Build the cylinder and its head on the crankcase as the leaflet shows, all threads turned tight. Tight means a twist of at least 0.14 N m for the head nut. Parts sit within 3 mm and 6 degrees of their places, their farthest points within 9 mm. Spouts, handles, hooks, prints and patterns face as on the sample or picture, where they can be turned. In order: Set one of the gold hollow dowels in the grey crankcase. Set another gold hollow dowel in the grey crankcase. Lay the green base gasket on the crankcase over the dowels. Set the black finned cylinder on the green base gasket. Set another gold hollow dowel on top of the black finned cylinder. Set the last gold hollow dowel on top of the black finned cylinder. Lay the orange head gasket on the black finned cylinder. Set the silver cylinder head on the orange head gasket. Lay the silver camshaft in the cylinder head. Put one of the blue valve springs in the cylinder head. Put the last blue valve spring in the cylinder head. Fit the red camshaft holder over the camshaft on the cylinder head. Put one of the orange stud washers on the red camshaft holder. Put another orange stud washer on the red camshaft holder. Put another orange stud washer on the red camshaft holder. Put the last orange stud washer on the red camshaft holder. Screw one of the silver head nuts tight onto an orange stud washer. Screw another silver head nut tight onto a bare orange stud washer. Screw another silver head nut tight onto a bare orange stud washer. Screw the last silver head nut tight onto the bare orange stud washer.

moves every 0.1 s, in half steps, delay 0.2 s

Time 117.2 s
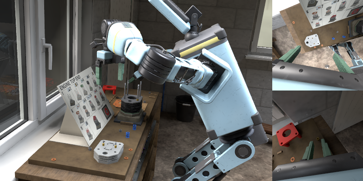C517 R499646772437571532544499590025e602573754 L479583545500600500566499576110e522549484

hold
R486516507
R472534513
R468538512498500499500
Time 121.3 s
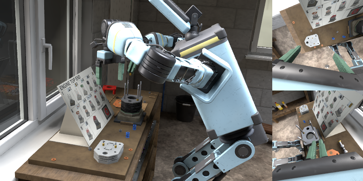C517 R501601664478570432405501532010e574562751 L479583545500600500566500576110e522549484

R488496445
R495500474
R498498493500500500500
R500500500
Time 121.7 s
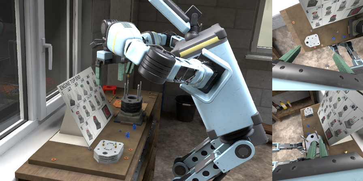C517 R499600648482570431404501527010e560559744 L479583545500600500566500576110e522549484

hold
hold
hold
R499514502502500501500
R499528502
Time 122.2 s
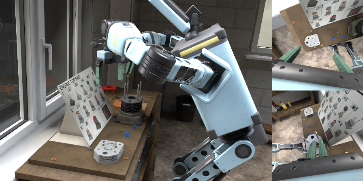C517 R499600648482570431404501527010e559558744 L479583545500600500566500576110e522549484

R499530502
R500524500
R500514500
hold
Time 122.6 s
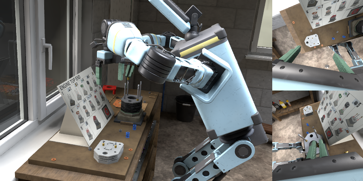C517 R499605648482571432404501527010e558560744 L479583545500600500566500576110e522549484

hold
hold
R500526500
R500552500
R500570500
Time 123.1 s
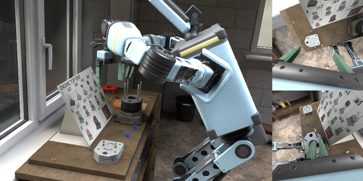C517 R499606648482571432404501527010e558561744 L479583545500600500566500576110e522549484

R498574499e492524498
R501562498500500500500
R501544498
R500532500
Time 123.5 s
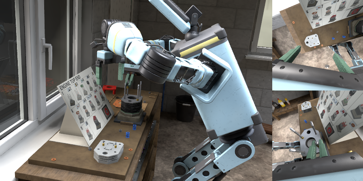C517 R499618648482570431404501527010e557566744 L479583545500600500566500576110e522549484

R500528500
R500532500
R500534500
R500532500
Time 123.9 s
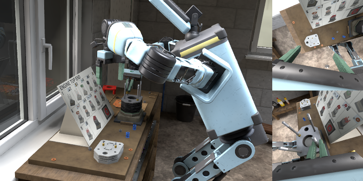C517 R499625648481570431404500527010e557569743 L480583545500600500566500576110e522549484

R500530500
R500526500
hold
hold
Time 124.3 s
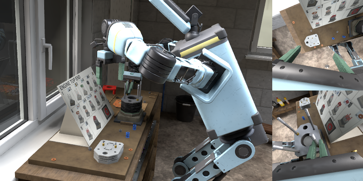C517 R499628648481569430404500527010e557571743 L480583545500600500566500576110e522549484

hold
R500512500502500499500
R500502500500500500510
R500500500
hold
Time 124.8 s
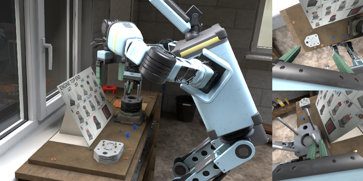C517 R499628648481569430404500527010e557571743 L480583545500600500566500576110e522549484

hold
R500496500
R502484507
R504470516
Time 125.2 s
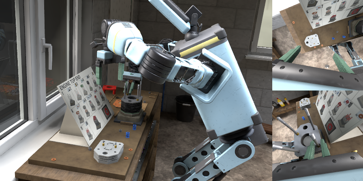C517 R499628648481569430404500527020e557571743 L479583545500600500565500576110e522549484

R510468534e533484517
R515474552
R514482549
R509488536
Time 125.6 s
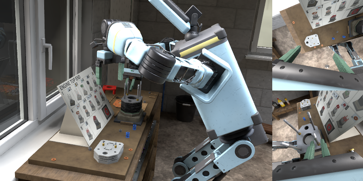C517 R500623652481569430404500527020e561569746 L479583545500600500566500576110e522549484

R505494518
hold
hold
hold
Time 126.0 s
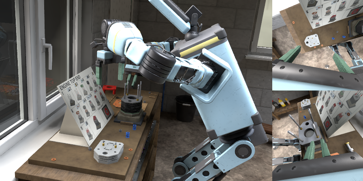C517 R502620660481569430404500527020e569569749 L479583545500600500566500576110e522549484

R494516521500498500540
R489534542498498501540
R483552562496496501540
R482562574496494501540
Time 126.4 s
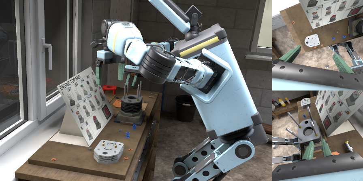C517 R501622663481569430403500526033e569569749 L479583545500600500566500576110e522549484

R481566580496494501540
R480568582496494501540e501524498
R479566579496494501500
R480562575
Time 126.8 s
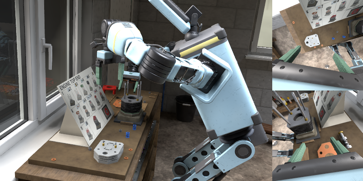C517 R497635679484566426402500522091e573576750 L479583545500600500566500576110e522549484

R485552562498496499500
R490536543498496499500
R494518521
hold
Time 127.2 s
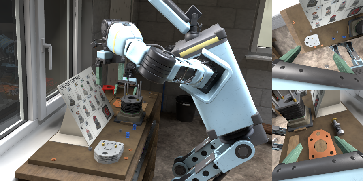C517 R493648694486564424402501518109e570582748 L479583545500600500565500576110e522549484

R500500500
hold
R499504502
R499520502
R500534500
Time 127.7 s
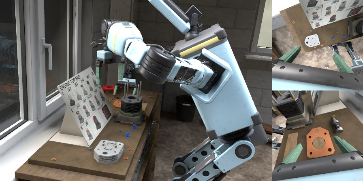C517 R493649696487563424402501518109e569583748 L479583545500600500566500576110e522549484

R501536498
R500530500
R500518500
hold
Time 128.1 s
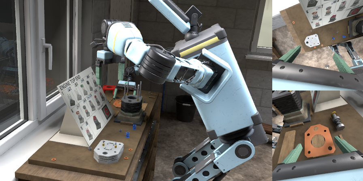C517 R493655696487563424402501518109e568586747 L479583545500600500566500576110e522549484

hold
R500500500500500500460
R500500500500500500460
R500500500500500500460
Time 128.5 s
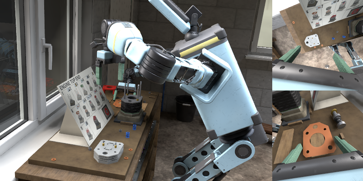C517 R493657696487563424402501518109e568587746 L479583545500600500566500576110e522549484

R500500500500500500490
R500500500500500500490
R500500500500500500490
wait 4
R500474500
R503446497
R511422489
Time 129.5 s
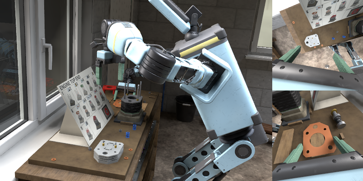C517 R493657696487563424402501518103e568587746 L479583545500600500566500576110e522549484

R523410477e532454519
R526402472
R529398469
R531396469
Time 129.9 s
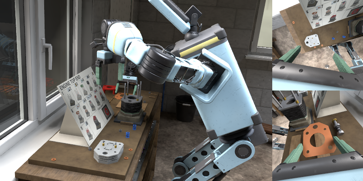C517 R495642693486564424402501518103e573580750 L479583545500600500566500576110e522549484

R531396469
R532398465
R529400460
R525412445e504474501
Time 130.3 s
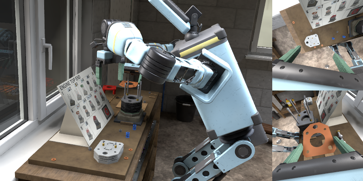C517 R502620687486564424402501518103e581572752 L479583545500600500566500576110e522549484

R520430425e488474499
R511460406
R502490393
R494508391
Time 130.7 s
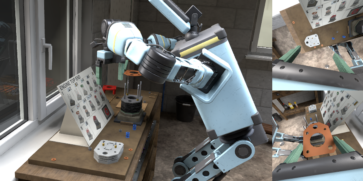C517 R508601674486564424402501518103e582567753 L479583545500600500566500576110e522549484

R493518395
R496518416e436490475
R497512441
R498506470
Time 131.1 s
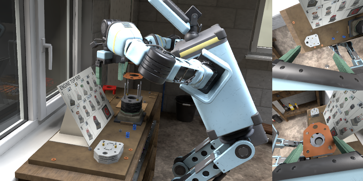C517 R507601651487564425402501518103e567565748 L479583545500600500566500576110e522549484

hold
R500500500
hold
R500502500
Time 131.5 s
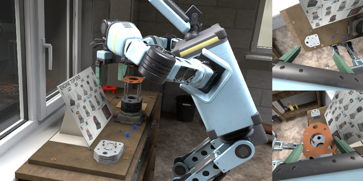C517 R507603643487564424402501518103e561564745 L479583545500600500566500576110e522549484

R498510499
R498518499
R500520500
R500518500
R500518500
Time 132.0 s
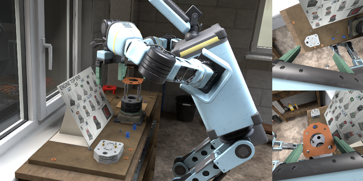C517 R507605643487564424402501518103e561565745 L479583545500600500566500576110e522549484

R500516500
R500508500
hold
R500500500
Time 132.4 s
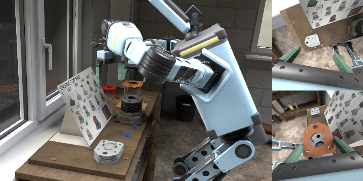C517 R507609643487564424402501518103e560567745 L479583545500600500566500576110e522549484

hold
R500504500
R500520500
R500540500
R502554501
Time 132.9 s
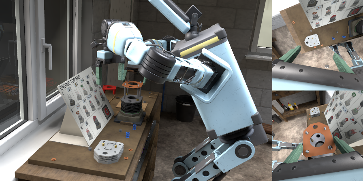C517 R507610643487564424402501518103e560567745 L479583545500600500566500576110e522549484

R500558500e495522497
R500552500e495518497
R500542500e495512497
R500524500e498508499
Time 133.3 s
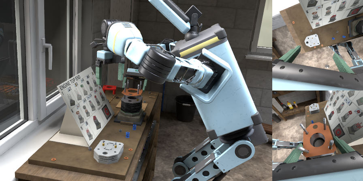C517 R507622643487564424402501518103e559571745 L479583545500600500566500576110e522549484

hold
hold
hold
R502504501
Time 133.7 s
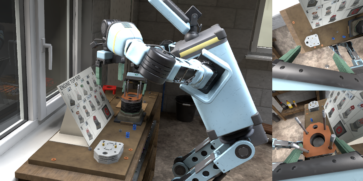C517 R507626643487564424402501518103e559574744 L479583545500600500566500576110e522549484

R502510501
R500512500
R498510499
R500506500
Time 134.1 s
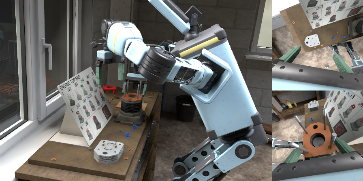C517 R507628643487564424402501518103e559574744 L479583545500600500566500576110e522549484

hold
hold
R500502500500500500510
hold
R500502500
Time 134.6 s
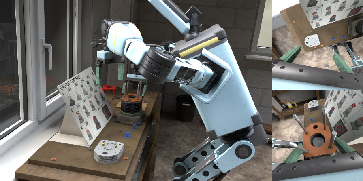C517 R507628643487564424402501518103e559575744 L479583545500600500566500576110e522549484

hold
R501488502
R502468507
R503460519
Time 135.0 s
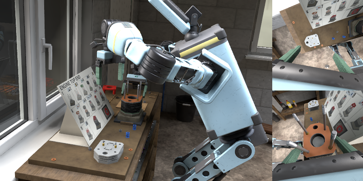C517 R507629643487564424402501518110e559575744 L479583545500600500566500576110e522549484

R506468533
R506482531
R504494516
hold
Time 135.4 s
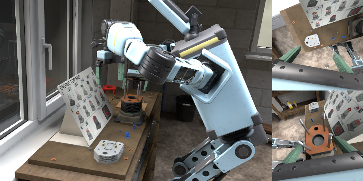C517 R508622647487564424402501518110e563573747 L479583545500600500566500576110e522549484

R498500499
hold
R505496514504504501500 L501512496500506500500
R513490537509510498500 L501532490500516500500
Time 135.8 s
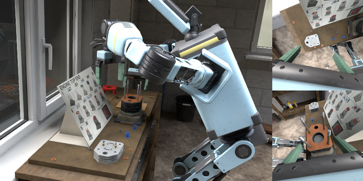C517 R508621649487564424402501518110e565572748 L479583545500600500565500576110e522549484

R525482563514516495500 L502556484500528500500
R533476584518522495500 L504576478500538500500
R539472595521526493500 L503590474500544500500
R541470600523526492500 L503594472502546501500e525534478
